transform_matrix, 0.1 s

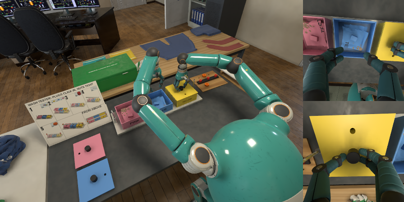R 603 -36 109, 0 0 -100, 0 100 0, 29, tips 0 -26 145, 12 21 146, -12 20 146. L 602 164 205, 0 0 -100, 0 -100 0, 49, tips 0 34 146, 12 -32 147, -12 -32 147. Base. Camera -93 468 850, 66 -25 -71, -43 -90 -9
right matrix: -1.000 -0.003 -0.002 0.603 -0.003 1.000 -0.001 -0.036 0.002 -0.001 -1.000 0.109; gripper: 0.029; thumb: 0.000 -0.026 0.145; index: 0.012 0.021 0.146; middle: -0.012 0.020 0.146
left matrix: 1.000 -0.004 0.003 0.602 -0.004 -1.000 0.000 0.164 0.003 0.000 -1.000 0.205; gripper: 0.049; thumb: 0.000 0.034 0.146; index: 0.012 -0.032 0.147; middle: -0.012 -0.032 0.147
base: 0.000 0.000 0.000

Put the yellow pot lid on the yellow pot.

right matrix: -1.000 -0.004 -0.001 0.603 -0.004 1.000 -0.001 -0.036 0.001 -0.001 -1.000 0.125; gripper: 0.045; thumb: 0.000 -0.032 0.145; index: 0.012 0.031 0.146; middle: -0.012 0.031 0.146
left matrix: 1.000 -0.004 0.003 0.602 -0.004 -1.000 0.000 0.165 0.003 0.000 -1.000 0.205
